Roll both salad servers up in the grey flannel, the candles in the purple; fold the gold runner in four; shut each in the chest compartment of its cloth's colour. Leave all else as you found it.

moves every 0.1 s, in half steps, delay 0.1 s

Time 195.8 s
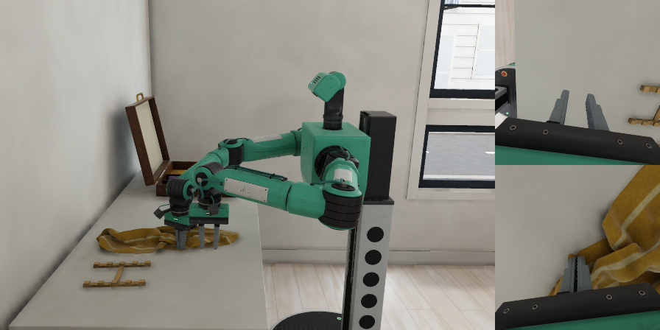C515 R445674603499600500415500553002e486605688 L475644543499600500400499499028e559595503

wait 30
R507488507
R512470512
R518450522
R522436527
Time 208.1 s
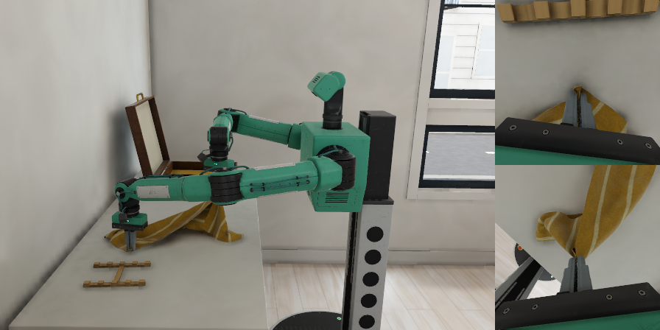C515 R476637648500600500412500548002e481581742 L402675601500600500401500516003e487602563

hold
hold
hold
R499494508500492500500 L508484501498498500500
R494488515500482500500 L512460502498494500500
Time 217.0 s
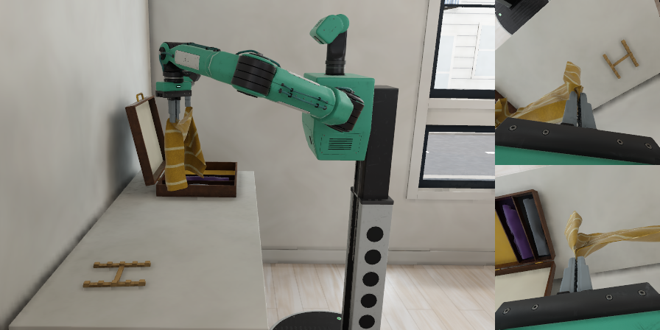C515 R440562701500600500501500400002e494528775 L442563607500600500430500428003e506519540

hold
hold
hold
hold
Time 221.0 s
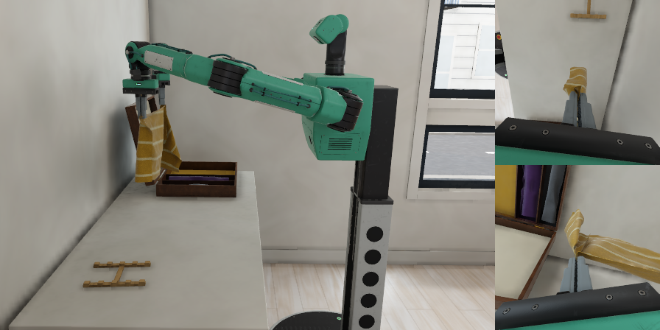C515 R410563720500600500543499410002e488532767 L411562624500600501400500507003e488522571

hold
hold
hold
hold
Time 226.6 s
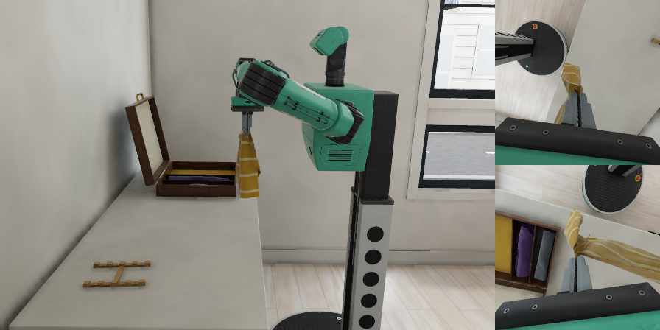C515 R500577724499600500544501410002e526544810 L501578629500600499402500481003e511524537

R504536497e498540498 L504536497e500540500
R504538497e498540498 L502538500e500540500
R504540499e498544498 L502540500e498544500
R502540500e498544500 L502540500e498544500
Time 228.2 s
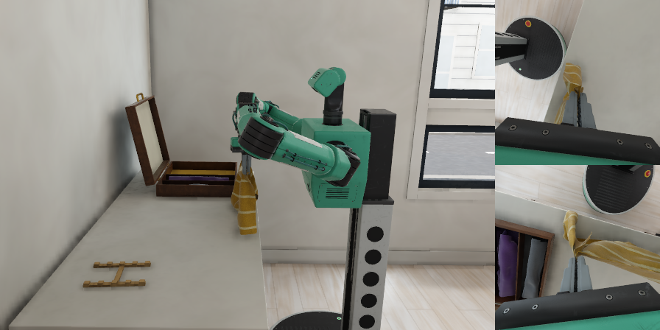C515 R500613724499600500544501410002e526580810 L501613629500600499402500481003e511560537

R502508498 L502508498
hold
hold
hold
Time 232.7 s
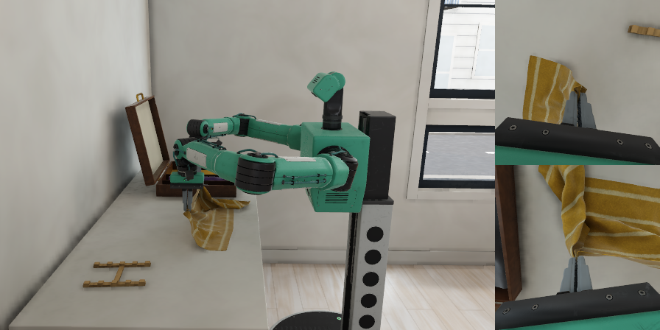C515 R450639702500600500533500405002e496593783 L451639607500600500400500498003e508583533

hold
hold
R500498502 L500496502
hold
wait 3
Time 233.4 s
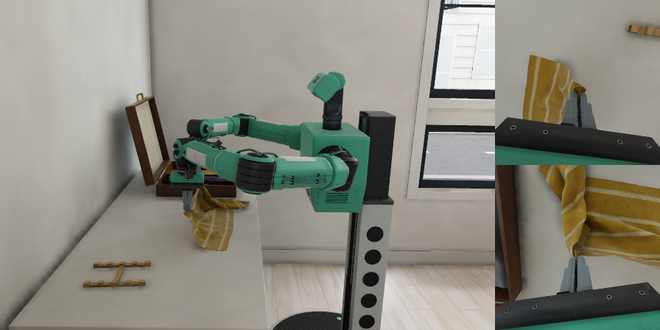C515 R450639702500600500533500405002e496593783 L451639608500600500400500498003e508583533

R493510495500502500500 L493510495
R480522491500504500500 L482522489
R469534485500506500500e481508473 L471534484500502500500
R465540481500508500500e481512473 L465540481
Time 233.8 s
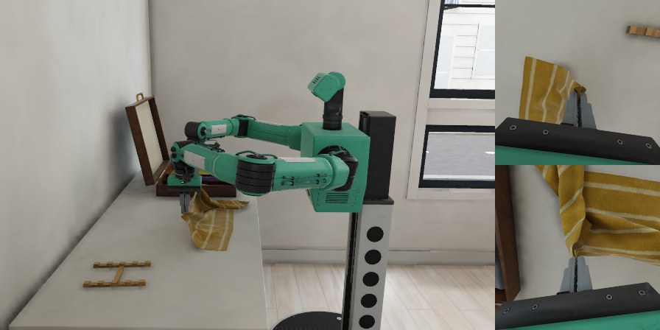C515 R447643700500600500531500405002e495594782 L448643606500600500400500498003e507584533

R464542479500510500500 L464544477
R464544479500510502500 L464546477498500500500
R464546479500510502500 L464548479
R465546481500510502500 L466544479
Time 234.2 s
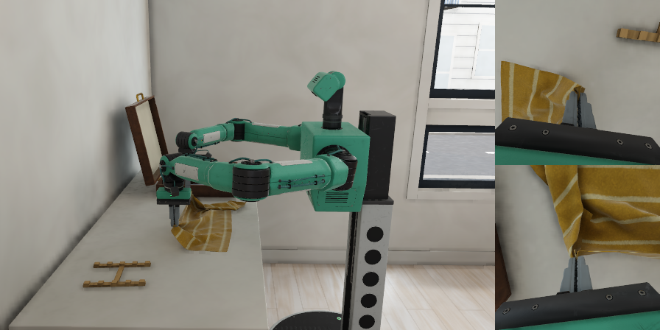C515 R438653696500600500524500403002e491597775 L440653601501600500400501499003e505589534

R466548479498510500500 L466546479
R468546479498512500500 L466546479
R471542482500512502500 L471542482e488516514
R475536486500510502500 L477534483
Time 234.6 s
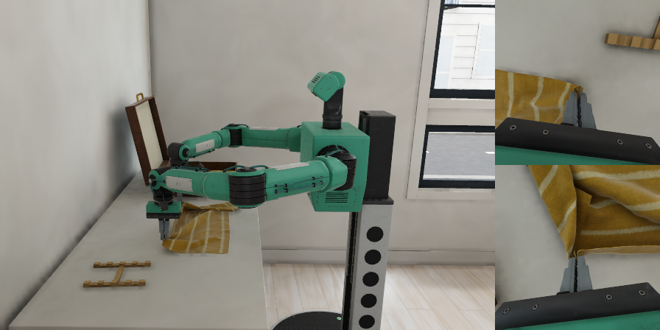C515 R431664691501600500515500401002e487603767 L432664597501600500400501499003e503595537

R482526489500508500500 L482526489
R489518492 L489518492
R495510495500502502500 L495508495
hold
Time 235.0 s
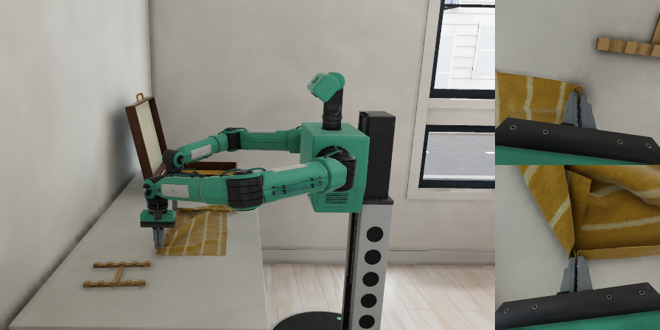C515 R427670688501600500511500401002e485606762 L428670594500600500400500499003e501597538

hold
hold
hold
R502498502500500500528
hold
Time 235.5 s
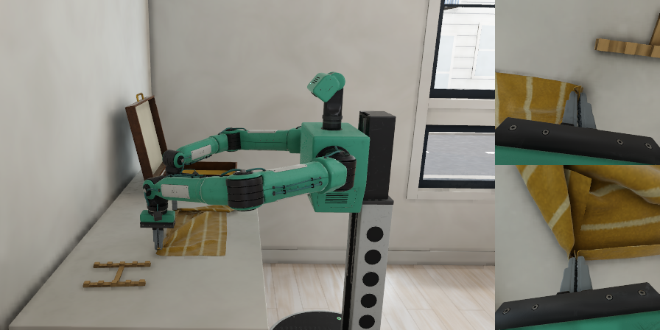C515 R426670688500600500510500401002e485607762 L428670594500600500400500499003e501597538

hold
hold
hold
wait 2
R498480502
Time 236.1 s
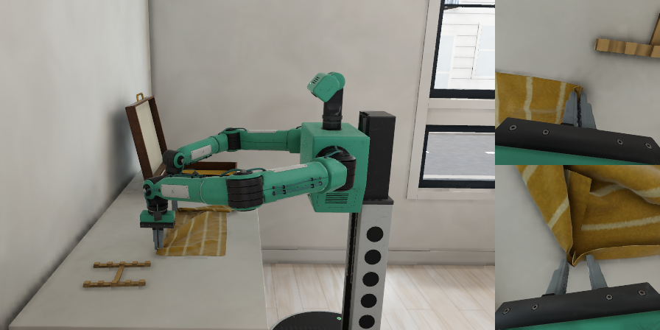C515 R427670688500600500510500401030e485607762 L428670594500600500400500499003e501597538

R497462505
R497450507
R499446508
R504446510498502500500
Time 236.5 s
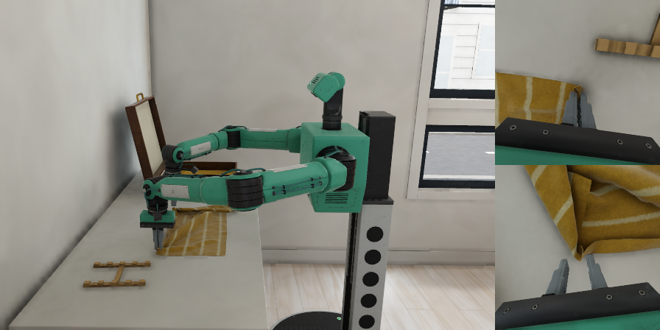C515 R426663689500600500510500401030e485603762 L428670594500600500400500499003e501597538

R509454509
R516456512500502500500
R522458513
R530460513500504500500
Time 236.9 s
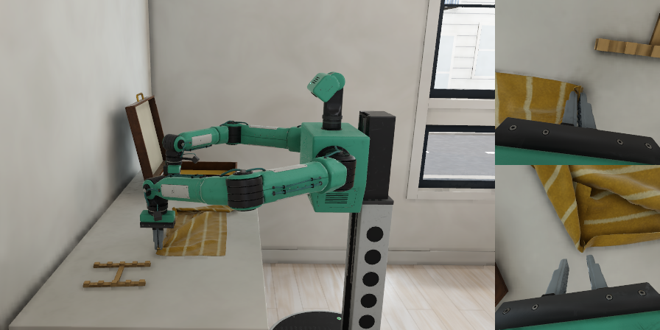C515 R427652691500600500509500400030e486599765 L428670594500600500400500499003e501597538

R539462514
R545464517500502500500
R551466516500502498500e517482532
R557466517500504498500
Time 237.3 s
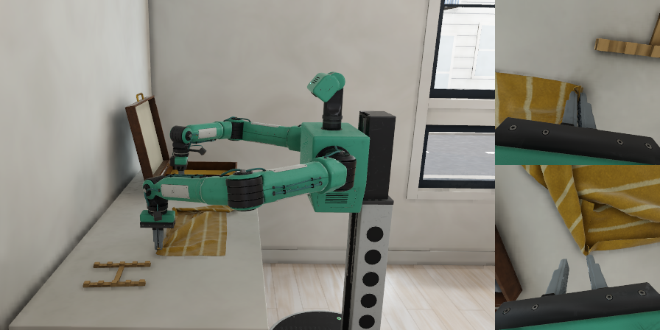C515 R435644694499600500507500400030e489595771 L428670594500600500400500499003e501597538

R564470518
R572476519500502500500
R578476520500502500500
R585480523500502500500
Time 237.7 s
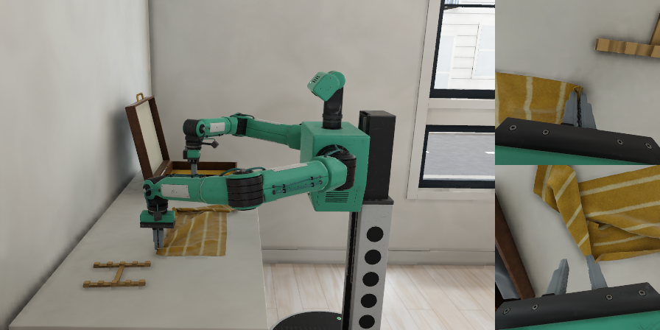C515 R448638698499600500504500400030e494592780 L428670594500600500400500499003e501597538

R591484522500504498500
R588488520e530494536
R578492518e527494530
R565496514e522500525
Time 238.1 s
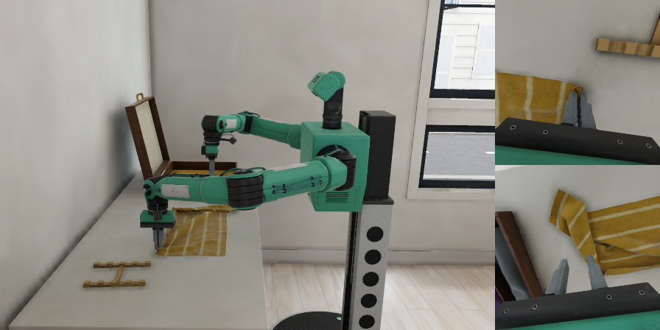C515 R467635703499600499502499400030e502590790 L428670594500600500400500499003e501597538

R548498511500502500500e517496518
R527498506e507500507
Re500504500
hold
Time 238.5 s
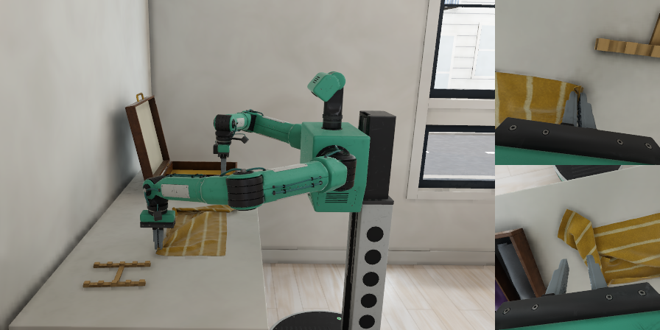C515 R477634705499600499501499400030e506590795 L428670594500600500400500499003e501597538

hold
hold
hold
L502498500500500500527
hold
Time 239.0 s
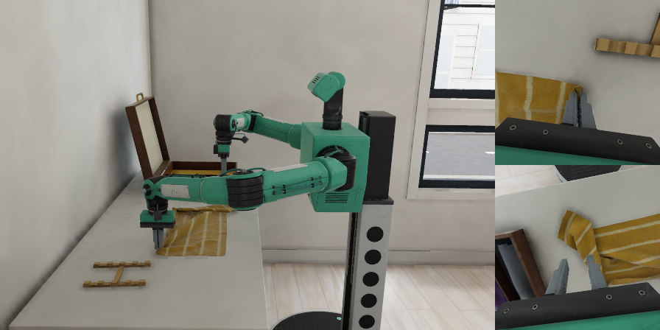C515 R477634705500600499501499400030e506590794 L428670594500600500400500499003e501597538

hold
hold
hold
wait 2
R504504477 L500490502500504502500
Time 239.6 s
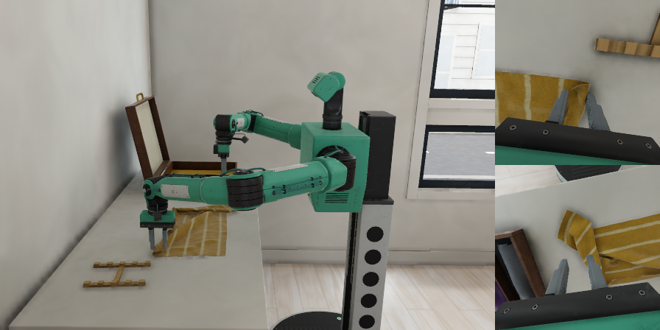C515 R477634705500600499501499400030e506590794 L428670594500600500400500499030e501597538

R506508450 L496482501500510502500
R507514426 L494474499500514500500
R506516412 L494468499500518500500
R506518408e444500416 L496468501500520500500
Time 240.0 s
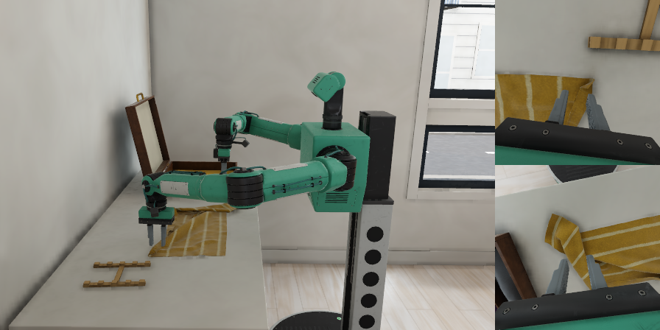C515 R478637693500600500501500400030e499590787 L427666594500600500400500507030e501596539

R506518410500500500500e450500417 L496472501500518500500
R507518414e457504420 L498480500500518500500
R505516418500500500500e463504419 L500488502500522500500
R506516420 L500492502500528502500
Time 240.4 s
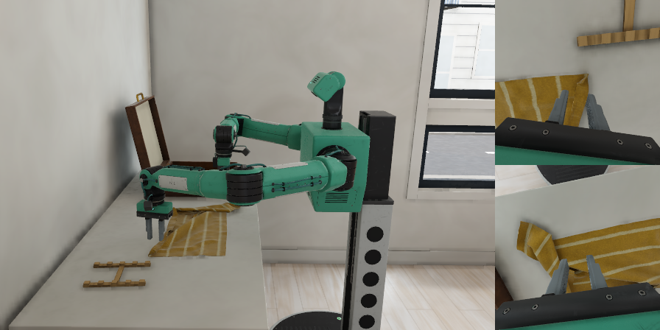C515 R479641673500600500501500400030e488590768 L426661594500600500402500522030e501594539

R504518420 L502496502498534502500
R502516423 L502496502498536500500
R504516424 L503498504500536500500e497498505
R505516428 L503498504500536500500
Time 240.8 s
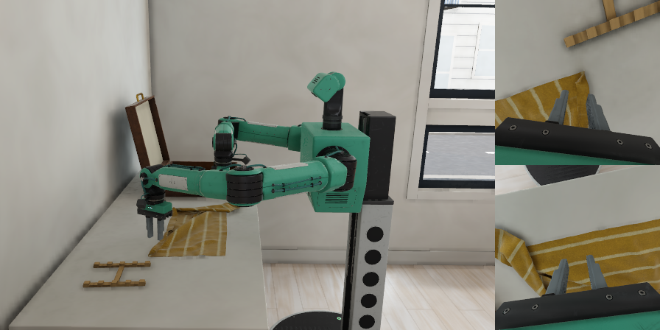C515 R480645655500600501501501400030e481591751 L425660594500600500411500546030e501594539

R503518429 L503498504498538500500
R503518429 L503498504498536500500
R503516431 L503498506500536500500
R504516433 L505498505500536500500
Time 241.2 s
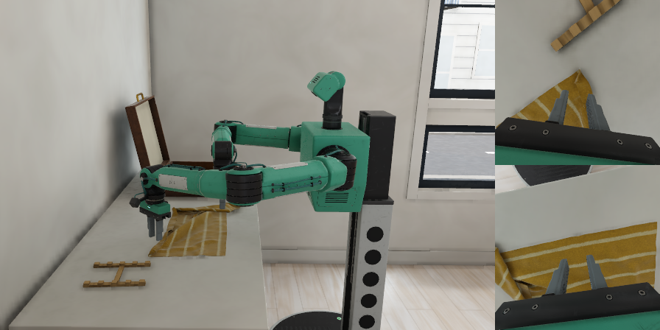C515 R480650639500600501501501400030e478593734 L425660594500600500428500569030e501594539

R504516435 L505498505500536500500
R504516435 L505496505500536500500e497500505
R502516437500500498500 L505498505498536500500
R502518439 L505498505498536500500
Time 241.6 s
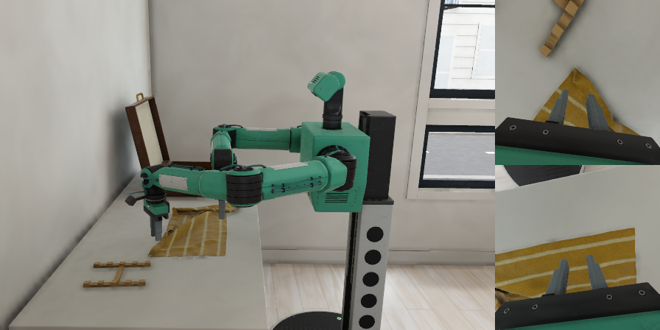C515 R480654624500600501501501400030e478596719 L426660595500600500450500587030e501595539

R503518441 L505498507500536500500
R503516443 L505496507500538500500
R504514447 L507496505500536500500e498500502
R503514453 L507498505500532502500
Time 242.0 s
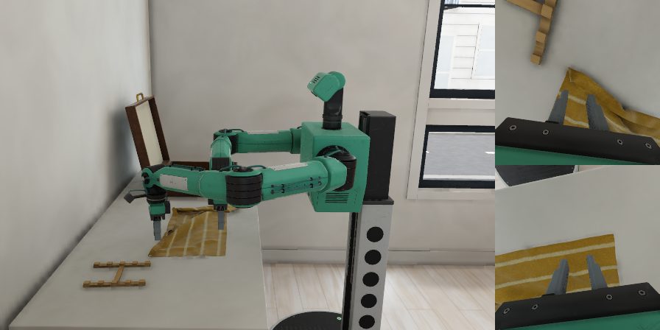C515 R481658611501600501501501400030e480598705 L427660596500600500477500597030e500595539

R502512461 L507498505500528502500
R504508471 L505498505498522500500
R503506479 L505496505498516500500
L505496503500508500500
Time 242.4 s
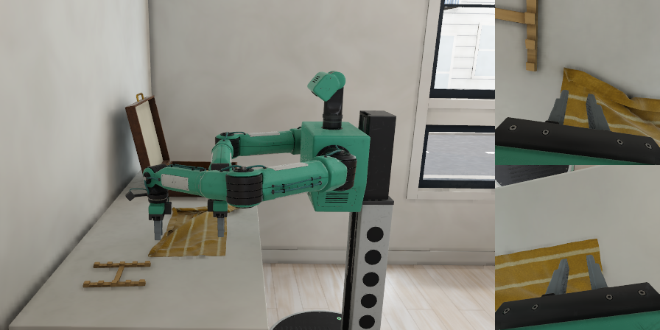C515 R481660602500600501502501400030e482600696 L428661597500600500496500600030e501595539

R502498500
hold
hold
R495506495 L506506499
R488516490 L509516494
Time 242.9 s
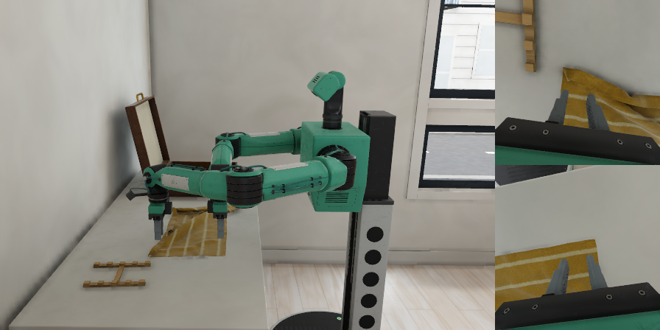C515 R481661601500600501502501400030e483600695 L428660597500600500498500600030e501595539

R485526484498500500500 L511528490
R483532482 L513534490e503510495
R486538486 L511540494
R491538491 L510538496
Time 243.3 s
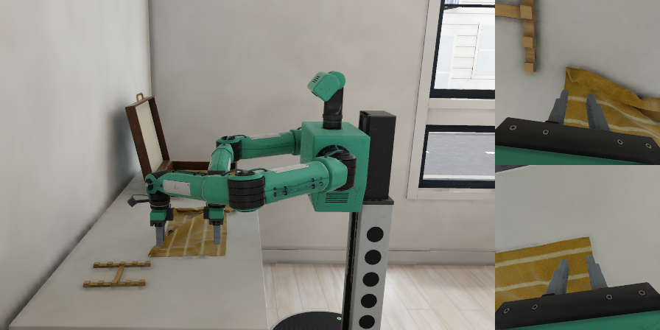C515 R477666598500600500501500400030e484604691 L430666595500600500498500600030e502597537

R495530495 L508530497
R500520498 L504518499
L504508501
R502500502
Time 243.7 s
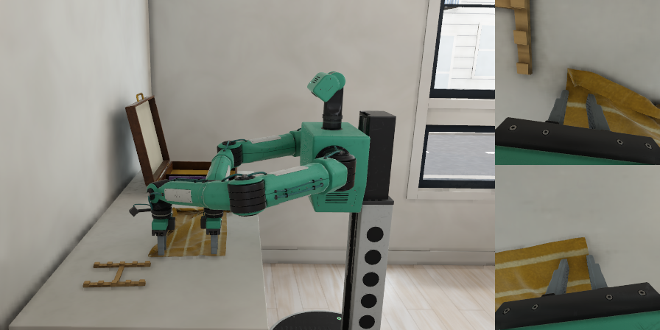C515 R475673596500600500502500400030e485607689 L431673594500600500498500600030e503600536

L502498502
hold
R500500502
R500502502 L502500502
R502502502 L502502502
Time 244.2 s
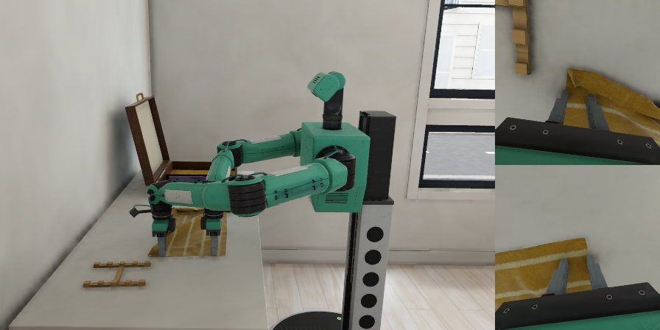C515 R475674596500600500502500400030e485608689 L431674594500600500498500600030e503600536

R502502502 L502504502
R502504502 L502506502
R502504502
R502506502
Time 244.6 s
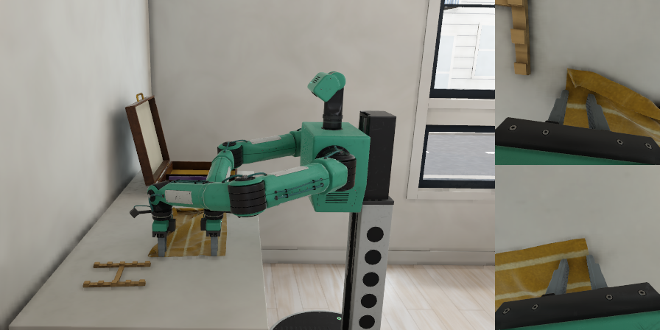C515 R475675596500600500502500400030e485608689 L431674594499600500498500600030e503601537

R501506504
R501506506500500500493 L501506506500500498493
R501504508
R502504510500500500490 L501504508500500500494
R501504508 L501504508
